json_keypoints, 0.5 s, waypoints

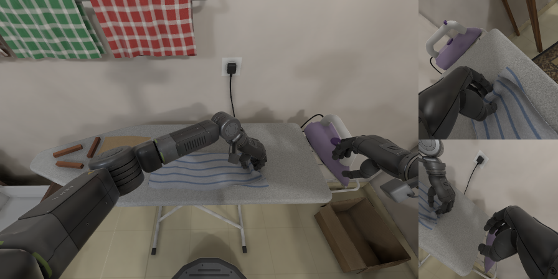R 331 -340 1083, 25 4 -97, 95 17 26, 29, tips 15 25 125, 21 69 125, 4 69 125, -12 69 122, -28 71 109. L 441 -153 902, 0 0 -100, 0 100 0, 23, tips 15 -28 124, 21 -66 126, 4 -67 125, -13 -65 122, -28 -69 110. Base. Head 0 49. Camera 69 -3 1478, 66 0 -75, 0 -100 0
{"right": {"points": [300.3, -345.2, 1199.0, 307.3, -344.3, 1076.7, 354.2, -336.2, 1089.4], "thumb": [15.3, 24.6, 124.6], "index": [20.6, 68.6, 125.3], "middle": [4.1, 69.1, 125.4], "ring": [-12.3, 69.2, 121.6], "little": [-27.9, 71.2, 108.8]}, "left": {"points": [441.3, -153.2, 1022.3, 441.4, -131.4, 902.3, 441.3, -174.7, 902.3], "thumb": [14.9, -28.2, 124.3], "index": [20.8, -66.1, 125.6], "middle": [4.1, -66.9, 125.2], "ring": [-12.9, -64.9, 121.8], "little": [-28.4, -68.6, 109.6]}, "base": [0.0, 0.0, 0.000], "head": [0.000, 0.851]}

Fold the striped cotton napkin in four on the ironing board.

{"right": {"points": [300.1, -345.3, 1199.0, 307.1, -344.4, 1076.7, 354.1, -336.2, 1089.4], "thumb": [15.4, 24.5, 124.6], "index": [20.5, 68.7, 125.3], "middle": [4.1, 69.4, 125.7], "ring": [-12.2, 69.2, 121.6], "little": [-27.9, 71.4, 108.8]}, "left": {"points": [441.8, -173.0, 1022.4, 441.9, -147.5, 902.4, 441.9, -198.1, 902.4], "thumb": [14.9, -24.2, 124.3], "index": [20.8, -69.2, 125.4], "middle": [3.9, -69.2, 125.1], "ring": [-12.3, -69.7, 121.3], "little": [-27.3, -72.2, 109.4]}, "head": [0.003, 0.851]}
